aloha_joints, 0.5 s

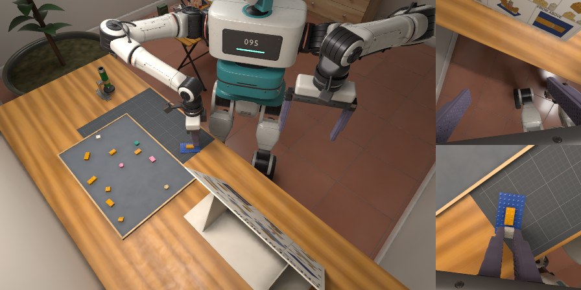R joints 106 39 -113 118 -85 73 -30, 384 -146 845, 0 0 -100, -96 -29 0, 15. L joints 135 36 -114 87 -56 97 -135, 462 215 1098, 0 0 -100, 0 -100 0, 128. Torso joints 304. Base. Camera 985 90 1665, -58 -15 -80, -24 97 0
[2.356, 0.636, -1.991, 1.510, -0.969, 1.701, -2.362, 1.00, 1.849, 0.673, -1.975, 2.061, -1.481, 1.274, -0.529, 0.12, 0.304, 0.000, 0.000, 0.000]

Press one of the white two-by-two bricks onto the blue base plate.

[2.356, 0.636, -1.990, 1.510, -0.968, 1.701, -2.362, 1.00, 1.839, 0.662, -1.975, 2.056, -1.491, 1.266, -0.528, 0.00, 0.304, 0.000, 0.000, 0.000]
